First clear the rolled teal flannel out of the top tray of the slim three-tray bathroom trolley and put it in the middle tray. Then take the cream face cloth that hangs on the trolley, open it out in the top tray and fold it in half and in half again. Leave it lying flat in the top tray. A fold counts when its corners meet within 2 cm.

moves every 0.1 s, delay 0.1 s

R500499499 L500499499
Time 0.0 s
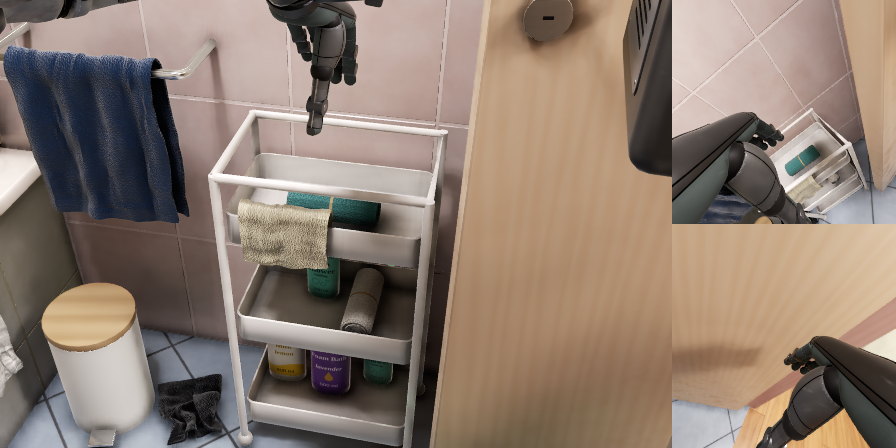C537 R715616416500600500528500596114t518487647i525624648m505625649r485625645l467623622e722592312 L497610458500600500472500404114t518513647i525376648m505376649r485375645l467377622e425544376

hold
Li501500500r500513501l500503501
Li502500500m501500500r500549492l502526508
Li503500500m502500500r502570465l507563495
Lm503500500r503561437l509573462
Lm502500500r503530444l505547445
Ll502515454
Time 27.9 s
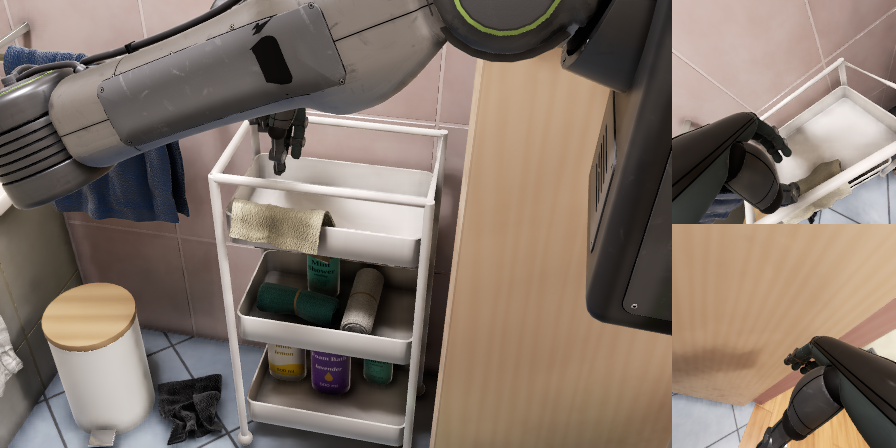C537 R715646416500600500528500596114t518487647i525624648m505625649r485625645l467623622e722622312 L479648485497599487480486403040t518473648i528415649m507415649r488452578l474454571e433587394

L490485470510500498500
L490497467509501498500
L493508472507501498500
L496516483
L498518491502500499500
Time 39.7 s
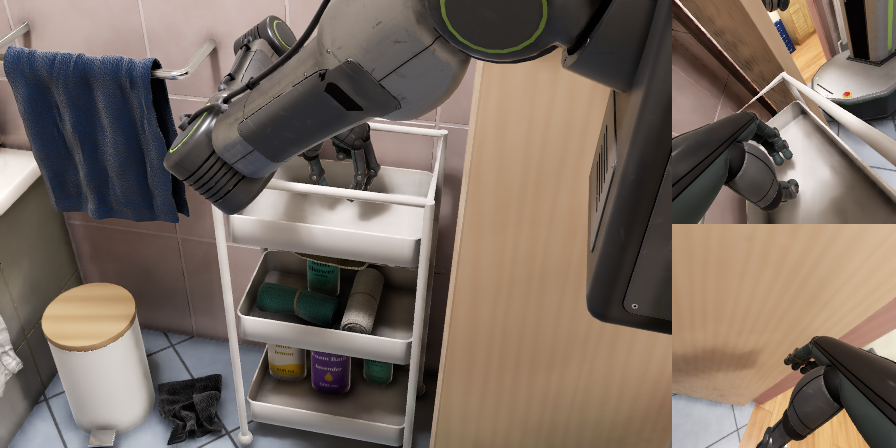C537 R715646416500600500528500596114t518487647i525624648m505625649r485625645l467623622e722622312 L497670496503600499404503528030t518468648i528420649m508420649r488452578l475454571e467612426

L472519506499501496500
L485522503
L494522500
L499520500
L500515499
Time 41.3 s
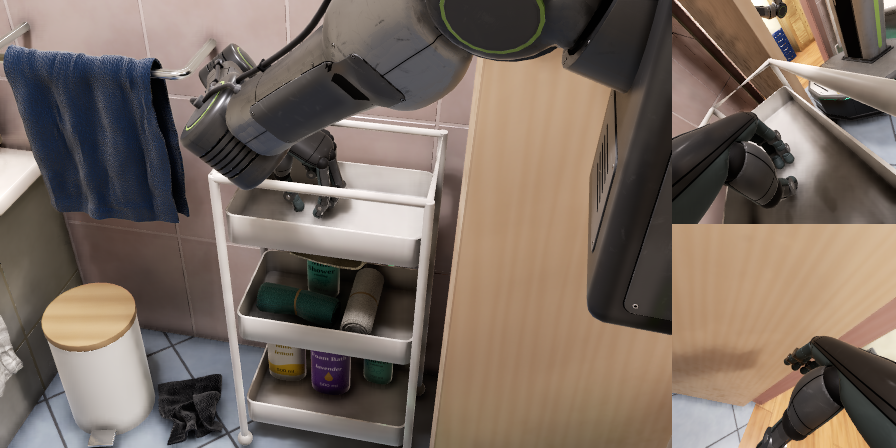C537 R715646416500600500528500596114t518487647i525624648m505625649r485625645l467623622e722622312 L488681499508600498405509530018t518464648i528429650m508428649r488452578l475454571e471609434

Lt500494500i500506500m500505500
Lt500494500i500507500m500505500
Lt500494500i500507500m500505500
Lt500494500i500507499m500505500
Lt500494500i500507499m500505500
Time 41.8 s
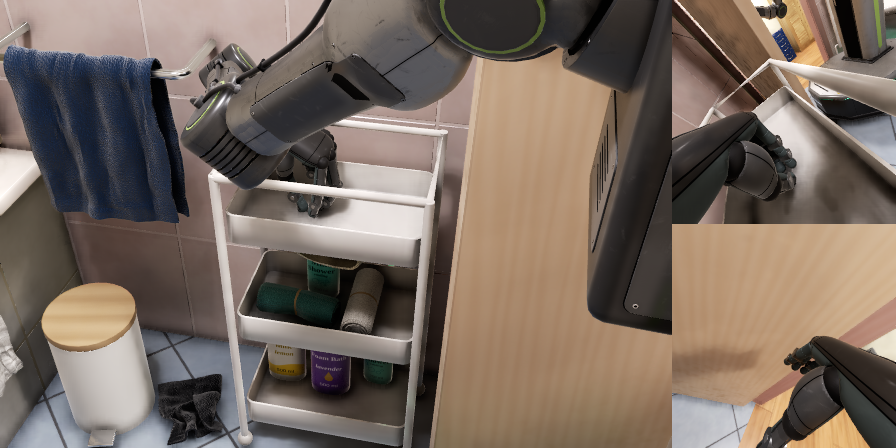C537 R715646416500600500528500596114t518487647i525624648m505625649r485625645l467623622e722622312 L488681499509600498405509530004t518458648i529438650m508435649r488452578l475454571e471609434

Lt500493499m500506499
Lt500498499m500507499
Lt500494498i499503499m500503498
Lt501489497i498504499m499504498r500500499l500500499
Lt501486496i498505498m499505497r500500496l501500497
hold
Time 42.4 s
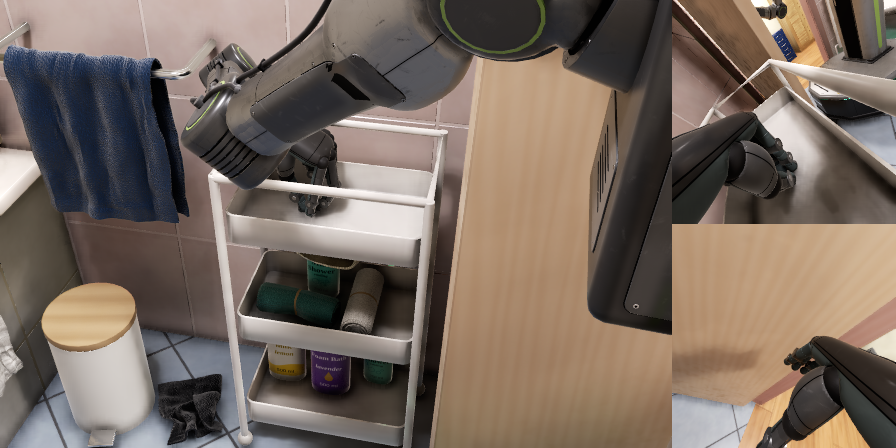C537 R715646416500600500528500596114t518487647i525624648m505625649r485625645l467623622e722622312 L488681499509600498405509530000t518457649i529442649m508437650r488452578l475454571e471609434

Ll501499497
L500502499r500500497l501499497
Lr500500497
Lr500500497l500500497
Lr500499497l500500497
Lr500499497
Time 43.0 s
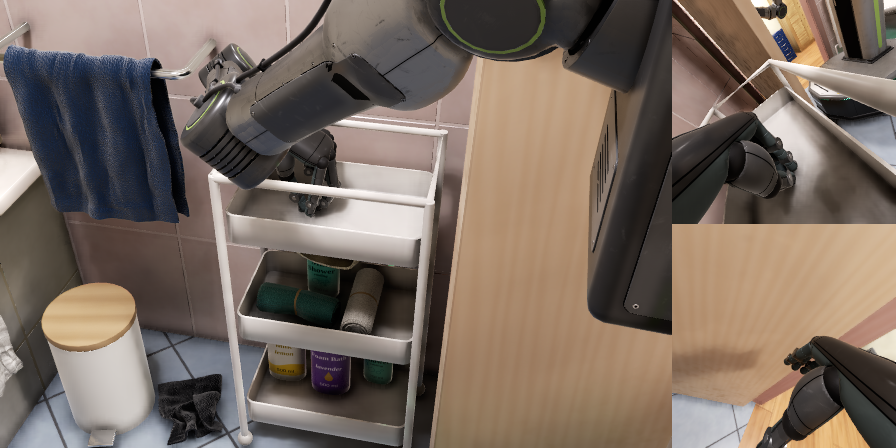C537 R715646416500600500528500596114t518487647i525624648m505625649r485625645l467623622e722622312 L488681499509600498405509530000t517456649i529442649m508437650r489452572l475453565e471609434

L500500499r500499497l500499497
L500493499501499501500r499499497
L501482498501499502500
L502466498503498503500r499499498l500499499
L503453497503498504500r500498499
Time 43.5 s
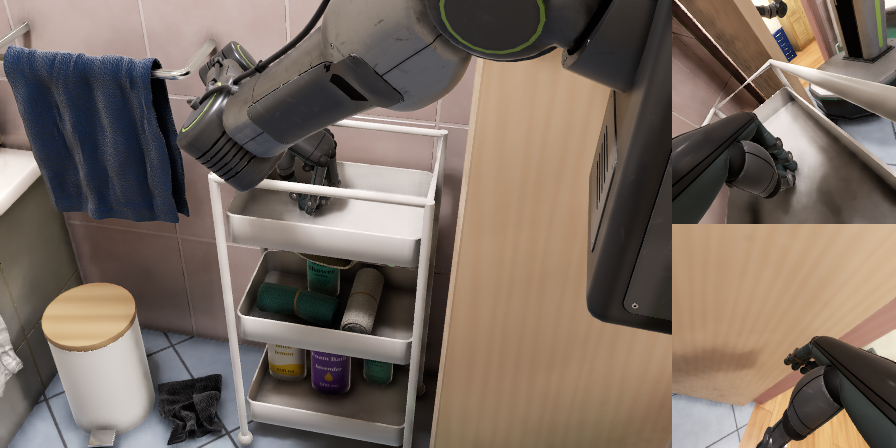C537 R715646416500600500528500596114t518487647i525624648m505625649r485625645l467623622e722622312 L488680499508600498405508529000t517456649i529442649m508437650r488451568l475452562e469609432

L504444496504498505500r500498499l500499499
L503440496504498505500
L500438496505497505500
L497437497505497505500
L494438497505497504500
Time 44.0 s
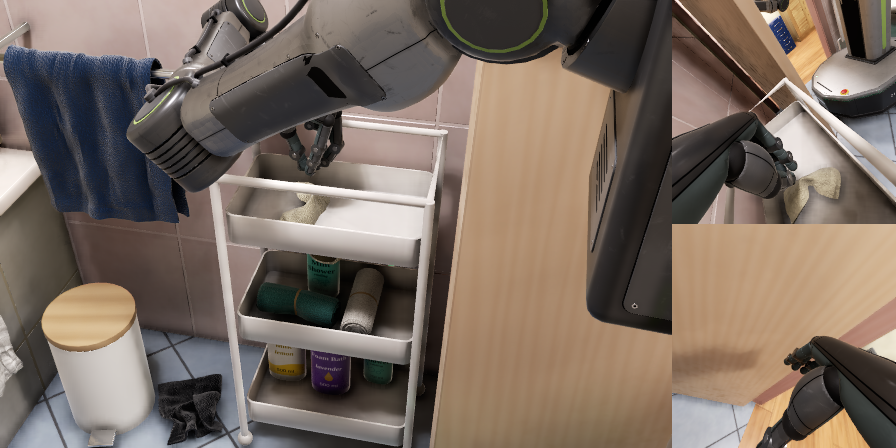C537 R715646416500600500528500596114t518487647i525624648m505625649r485625645l467623622e722622312 L488658498500600504404499526000t517456649i529442649m508437650r488449567l474451560e457603425

L492438498505497504500
L489439499504497504500
L486442499504497505500
L479452501503497506500
L472466504503497507500
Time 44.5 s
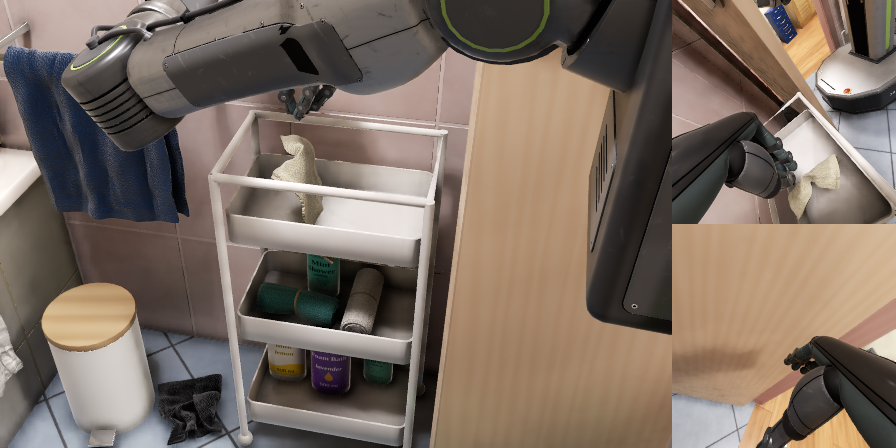C537 R715646416500600500528500596114t518487647i525624648m505625649r485625645l467623622e722622312 L484632498493599511403491522000t517456649i529442649m508438650r488449567l474451560e444587423

L471481505502498507500
L475492505501499505500
L484498502500500503500
hold
L498499499
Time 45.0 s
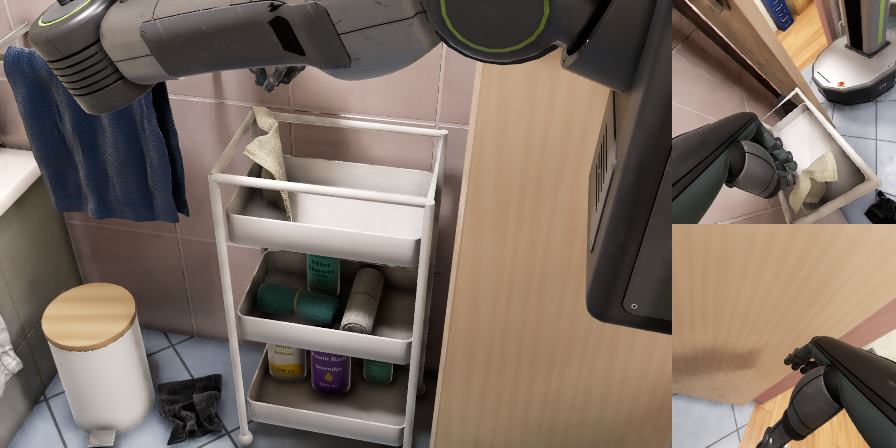C537 R715646416500600500528500596114t518487647i525624648m505625649r485625645l467623622e722622312 L474624500485598513403483519000t517456649i529442649m508438650r488449567l474451560e440577423

L500498499500500501500
hold
hold
hold
hold
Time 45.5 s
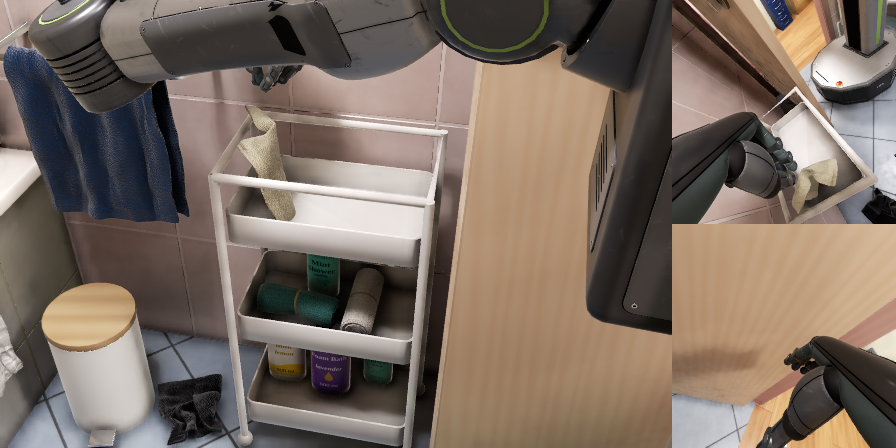C537 R715646416500600500528500596114t518487647i525624648m505625649r485625645l467623622e722622312 L473624500484598513404482519000t517456649i529442649m508438650r488449567l474451560e440577423

hold
hold
hold
hold
hold
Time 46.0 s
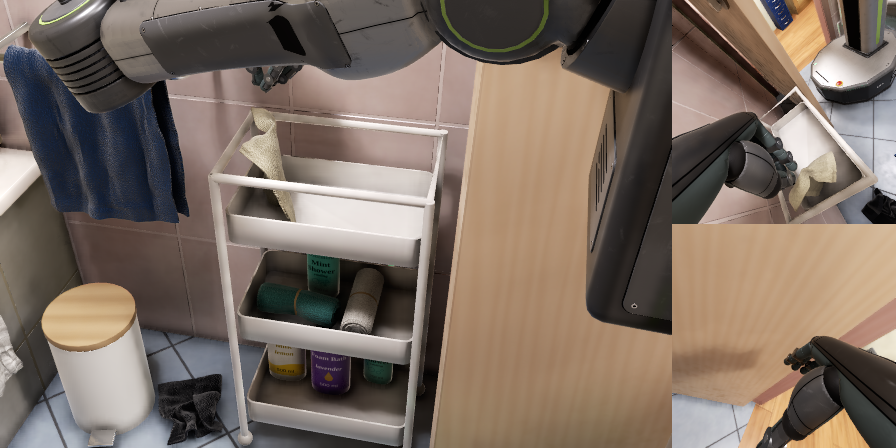C537 R715646416500600500528500596114t518487647i525624648m505625649r485625645l467623622e722622312 L473624500484598513404481519000t517456649i529442649m508438650r488449567l474451560e440577423

hold
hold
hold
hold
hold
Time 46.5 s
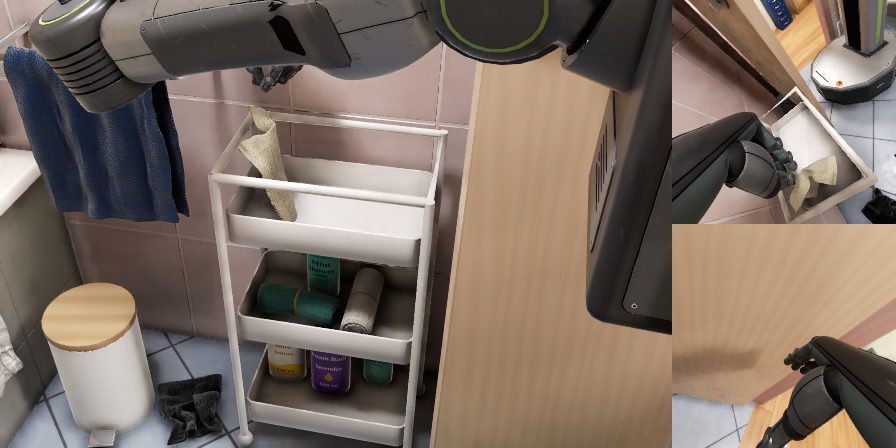C537 R715646416500600500528500596114t518487647i525624648m505625649r485625645l467623622e722622312 L473624500484598513404482519000t517456649i529442649m508438650r488449567l474451560e440577423

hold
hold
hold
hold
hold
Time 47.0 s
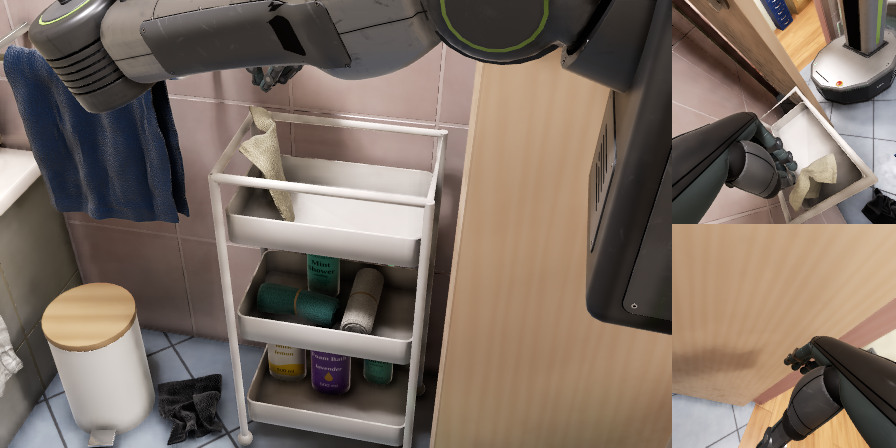C537 R715646416500600500528500596114t518487647i525624648m505625649r485625645l467623622e722622312 L473624500484598513404482519000t517456649i529442649m508438650r488449567l474451560e440577423

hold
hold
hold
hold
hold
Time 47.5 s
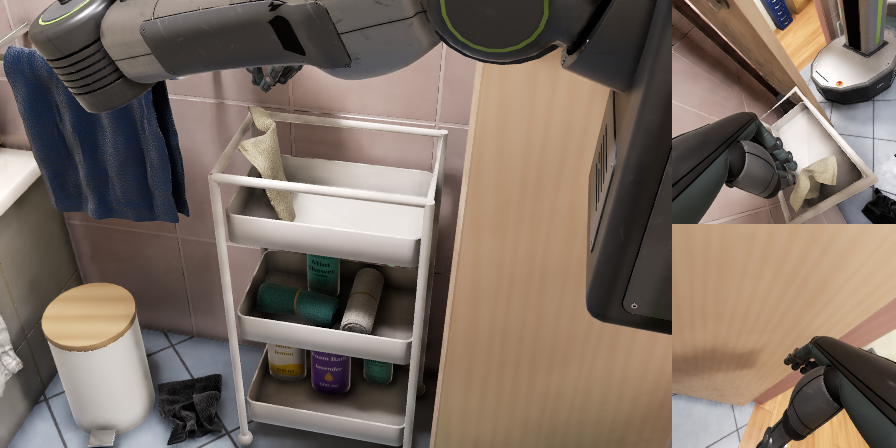C537 R715646416500600500528500596114t518487647i525624648m505625649r485625645l467623622e722622312 L473624500484598513404482519000t517456649i529442649m508438650r488449567l474451560e440577423

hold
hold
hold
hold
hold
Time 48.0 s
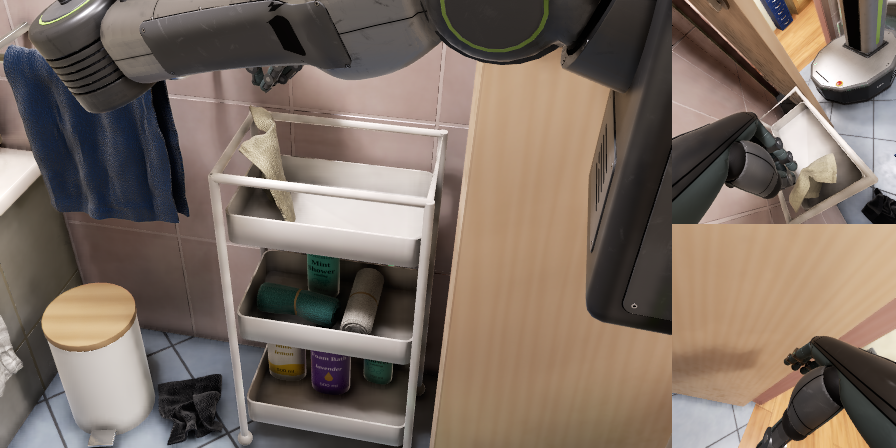C537 R715646416500600500528500596114t518487647i525624648m505625649r485625645l467623622e722622312 L473624500484598513404482519000t517456649i529442649m508438650r488449567l474451560e440577423

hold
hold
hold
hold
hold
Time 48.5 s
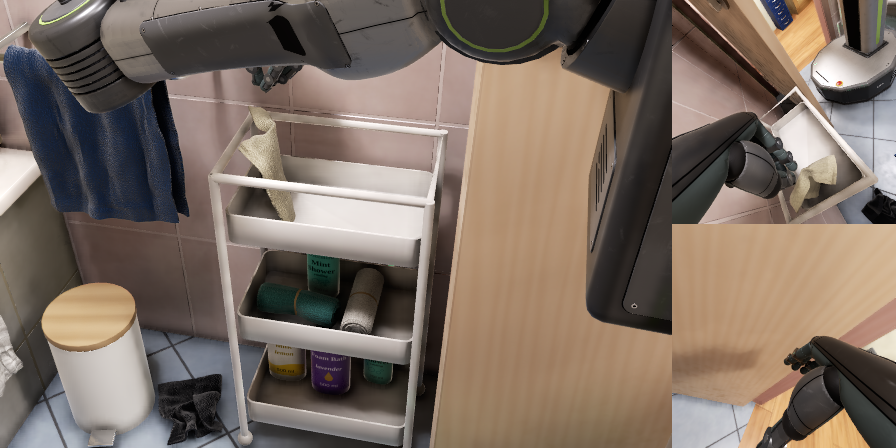C537 R715646416500600500528500596114t518487647i525624648m505625649r485625645l467623622e722622312 L473624500484598513404481519000t517456649i529442649m508438650r488449567l474451560e440577423

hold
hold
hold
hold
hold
L499494499501503501500
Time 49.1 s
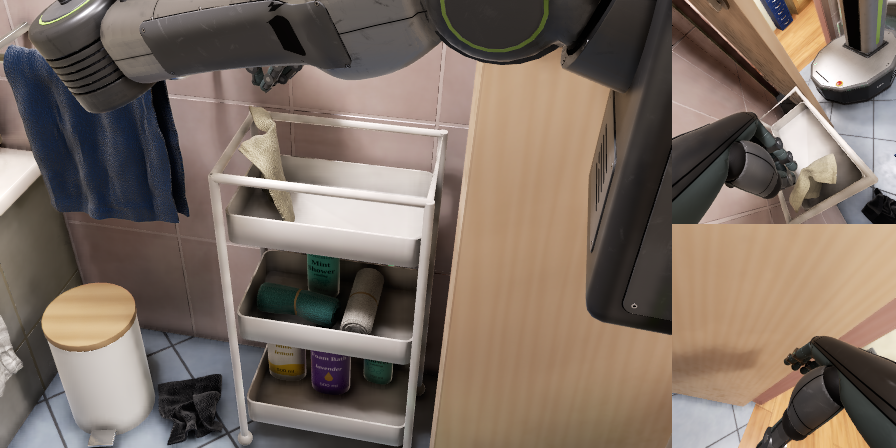C537 R715646416500600500528500596114t518487647i525624648m505625649r485625645l467623622e722622312 L473624500484598513404482519000t517456649i529442649m508438650r488449567l474451560e440577423

L498488498502506501500
L497482498503509502500
L496479498503510502500
L497481498502510502500
L497485498501507502500
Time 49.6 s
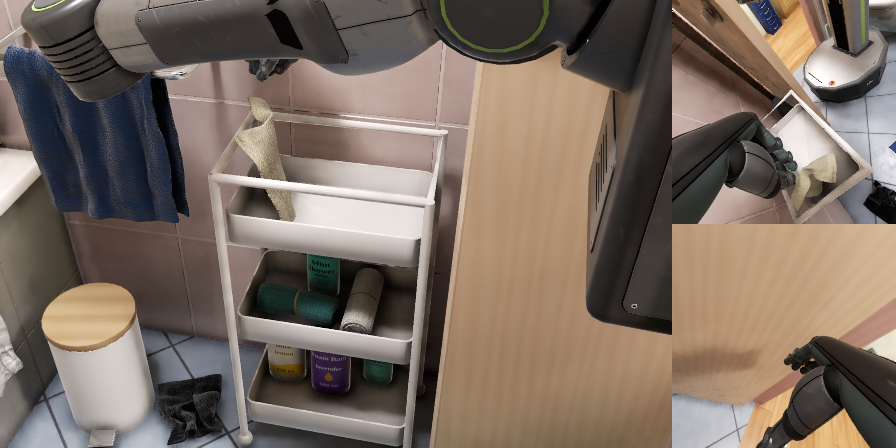C537 R715646416500600500528500596114t518487647i525624648m505625649r485625645l467623622e722622312 L472619500483597518406479528000t518456649i529442649m508438650r488449567l474451560e439574423

L499491499501504501500
hold
hold
hold
hold
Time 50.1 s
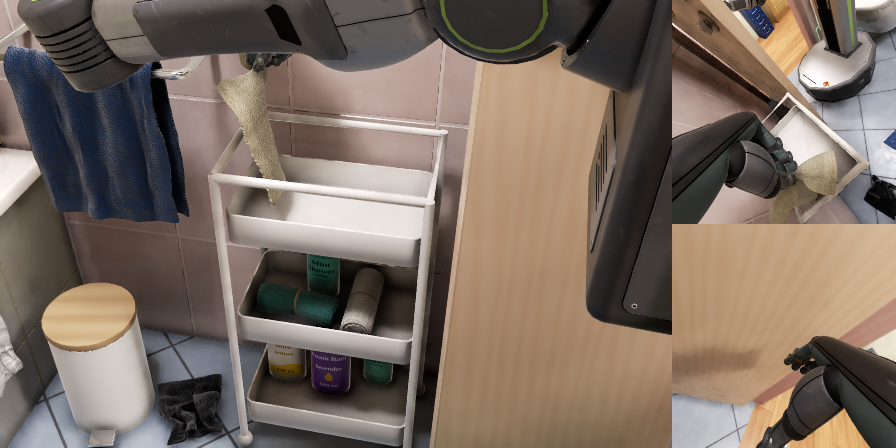C537 R715646416500600500528500596114t518487647i525624648m505625649r485625645l467623622e722622312 L471616500483597519408478532000t518456649i529442649m508438650r488449567l474451560e438572424

hold
hold
L501498498
hold
hold
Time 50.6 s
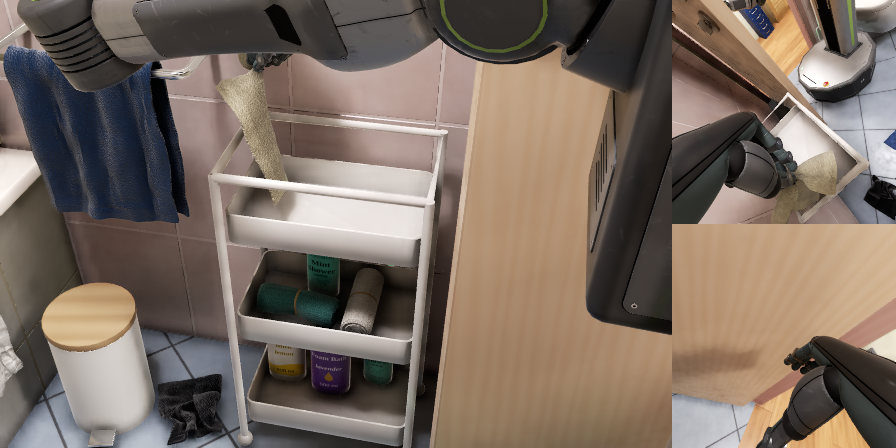C537 R715646416500600500528500596114t518487647i525624648m505625649r485625645l467623622e722622312 L471616500483597519408478532000t518456649i529442649m508438650r488449567l474451560e438572424

hold
hold
L500499499
hold
hold
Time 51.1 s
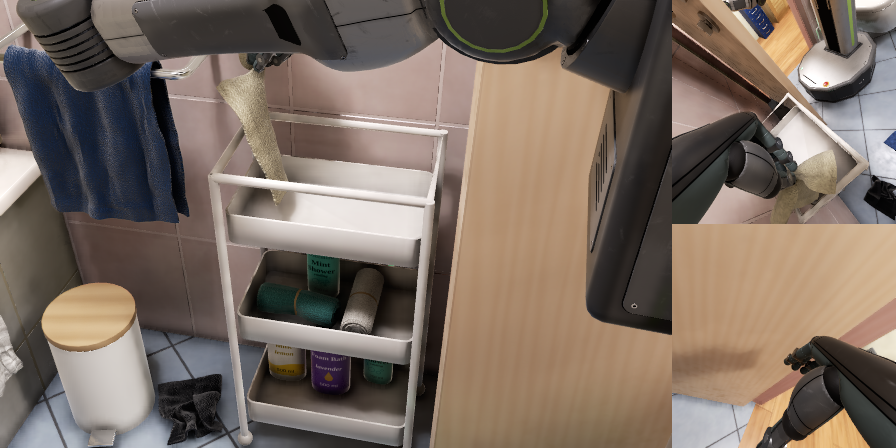C537 R715646416500600500528500596114t518487647i525624648m505625649r485625645l467623622e722622312 L471616500483597519408478532000t518456649i529442649m508438650r488449567l474451560e438572424

hold
hold
hold
L494506498500502503500
L488514498500503505500
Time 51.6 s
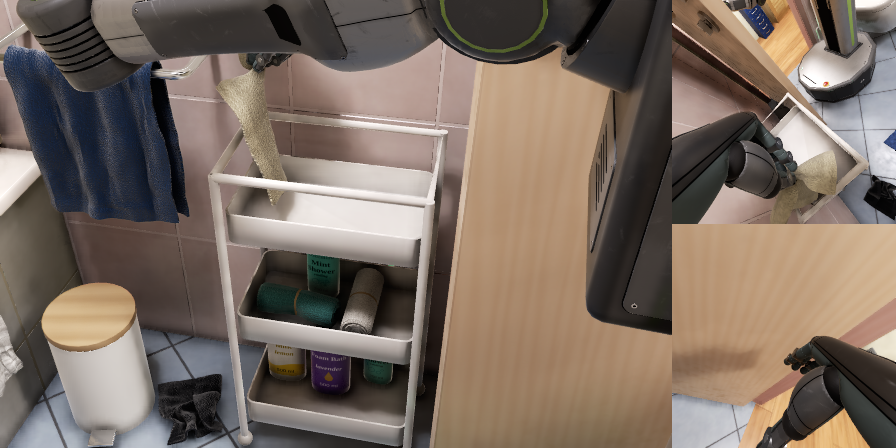C537 R715646416500600500528500596114t518487647i525624648m505625649r485625645l467623622e722622312 L471616500483597519408477532000t518456649i529442649m508438650r488449567l474451560e438572424

L479523499499504507500
L477528501499503508500
L487529500499502508500
L502528498500500507500
L520524494501498504500
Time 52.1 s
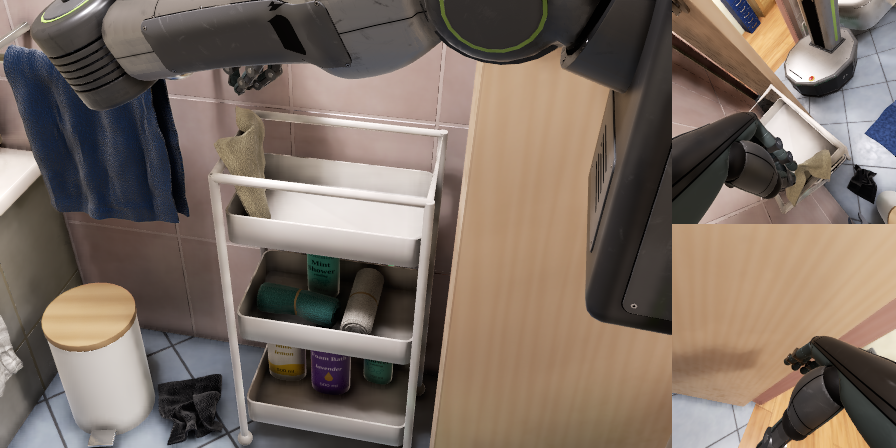C537 R715646416500600500528500596114t518487647i525624648m505625649r485625645l467623622e722622312 L464627500475595519412469536000t518456649i529442649m508438649r488449567l474451560e440577424

L532520492503497502500
L538520491503496501500
L540522491503496500500
L539525492502495500500
L538527493501495499500
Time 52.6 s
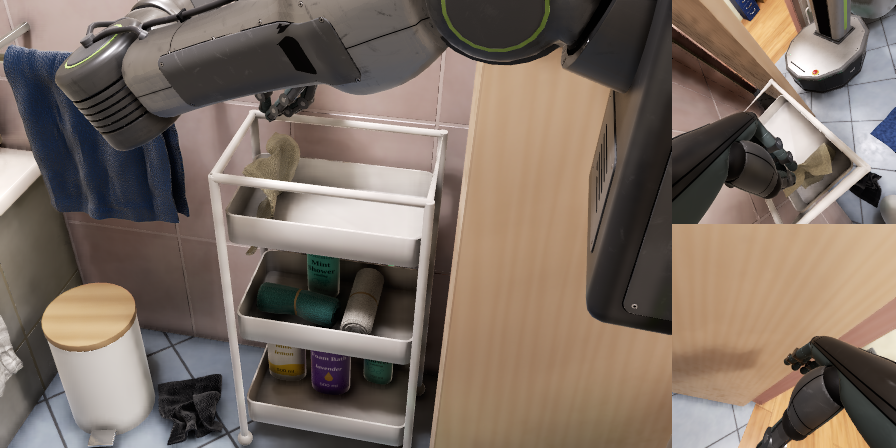C537 R715646416500600500528500596114t518487647i525624648m505625649r485625645l467623622e722622312 L477636497471593521411466531000t518456649i529442649m508438649r488449567l474451560e444588422

L537528493501495499500
L536529493501495499500
L535530493500496498500
L534530494500496498500
L533531494499497498500
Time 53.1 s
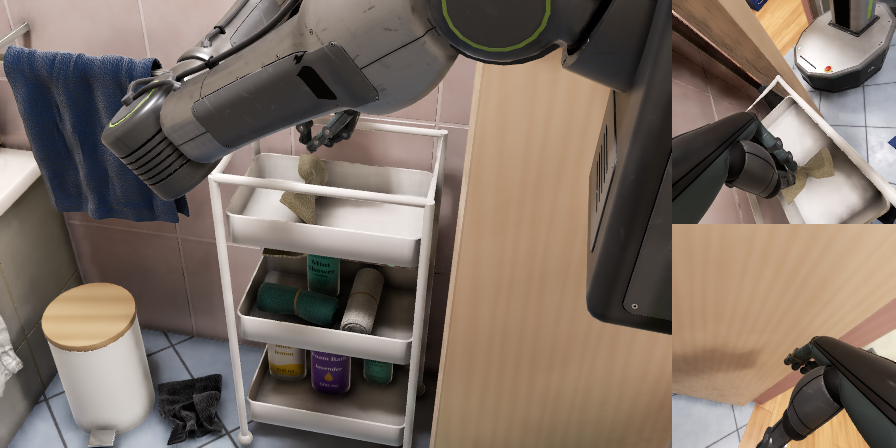C537 R715646416500600500528500596114t518487647i525624648m505625649r485625645l467623622e722622312 L492649495471594519409467524000t518456649i529442649m508438649r488449567l474451560e453602420

L533531495499497497500
L532532495498497497500
L531533495497497497500
L530534495496497497500
L528533495496497497500
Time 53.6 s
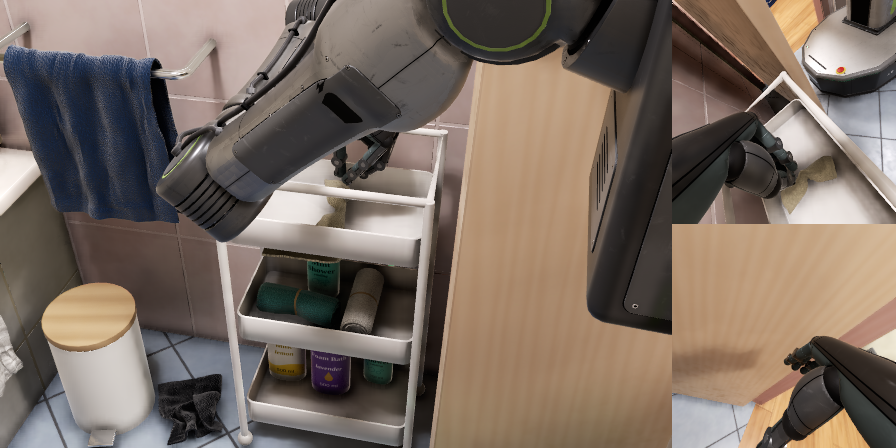C537 R715646416500600500528500596114t518487647i525624648m505625649r485625645l467623622e722622312 L505662493473595515407471521000t518456649i529442649m508438649r488449567l474451560e466616419

L523529496497497497500
L517522497497498498500
L510513498
hold
hold
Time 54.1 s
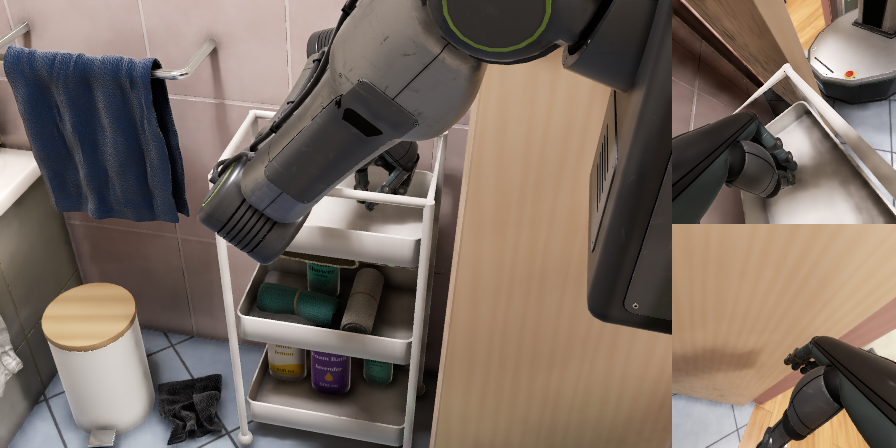C537 R715646416500600500528500596114t518487647i525624648m505625649r485625645l467623622e722622312 L513673491476597510405474520000t518456649i529442649m508438649r488449567l474451560e476623418

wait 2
Lt501489497i499503499m500503498r500500501l500500501
Lt501498498i500493501m500495499r500502505l501501504
Lt500508499i501484501m500487500r500503510l501503509
Lt500512500i501481501m500485500r500502506l501502506
Li500483501m500488501l500501503
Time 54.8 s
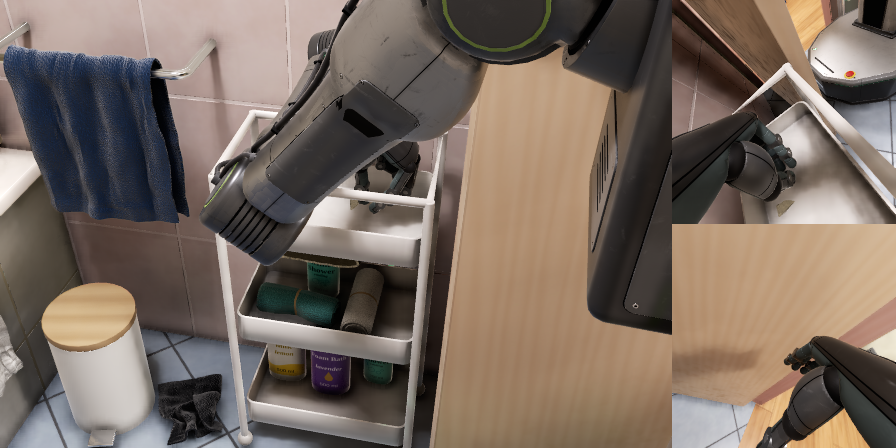C537 R715646416500600500528500596114t518487647i525624648m505625649r485625645l467623622e722622312 L513673491476597510405474520009t518458648i529433650m508430649r488451574l475453566e476624418

Lt500506500i499492499m500494500r500500502l500500502
hold
hold
Lr500500502l501500502
hold
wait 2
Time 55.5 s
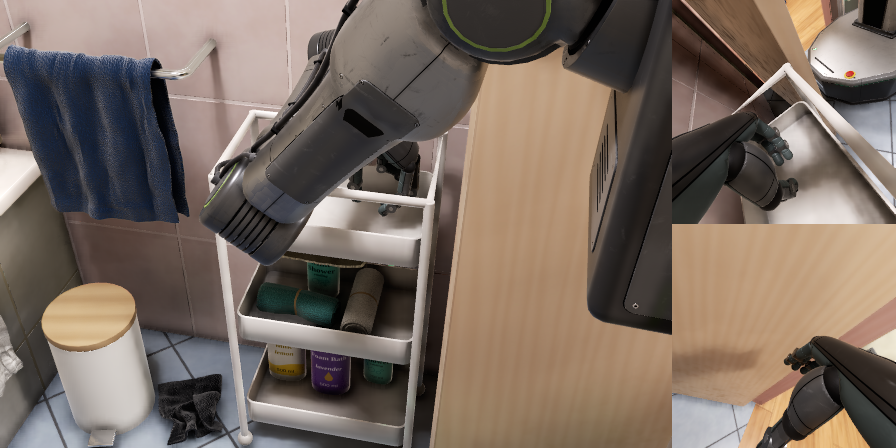C537 R715646416500600500528500596114t518487647i525624648m505625649r485625645l467623622e722622312 L513673491476597510405474520028t518467648i528421649m508421649r488452578l475453571e476624418

L500496499500499498500
L501490498499500495500
L502483497499500491500
L503477497498501488500
L503477497498500488500
L502481497499500490500
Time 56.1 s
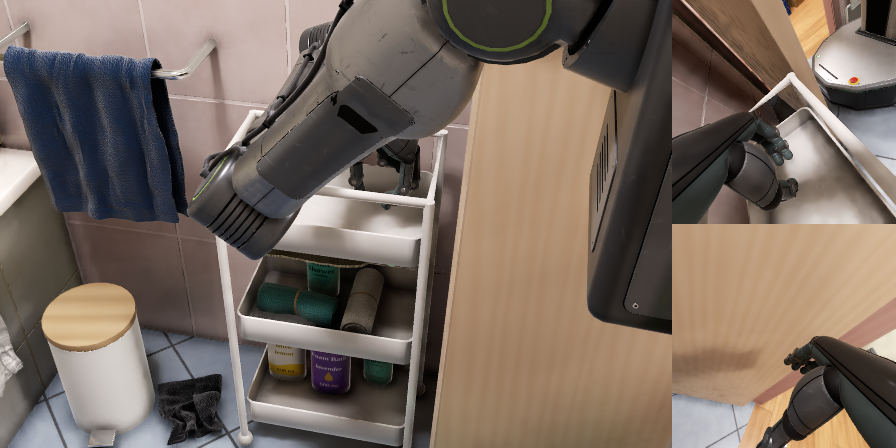C537 R715646416500600500528500596114t518487647i525624648m505625649r485625645l467623622e722622312 L514669491484598509404482520028t518467648i528421649m508421649r488452578l475453571e472621418

L501487498499500493500
hold
hold
hold
hold
